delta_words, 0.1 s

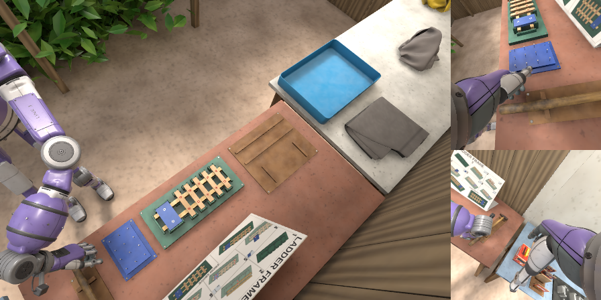R -631 588 -35, 0 100 0, 70 0 -72, 72, tips 15 -12 123, 16 105 124, 6 43 75, -10 40 66. L -392 933 -3, -1 90 -44, -53 -38 -76, 0, tips 65 -96 79, 23 -80 105, 4 -84 111, -14 -79 105. Base. Camera 1770, 7 90 42, 100 -8 0

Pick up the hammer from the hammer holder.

R right 0 close 1t500500500i500500500m500500500r500500500 L left 6 down 17 near 6 tipaway 0i500500500r500500500 B500500500
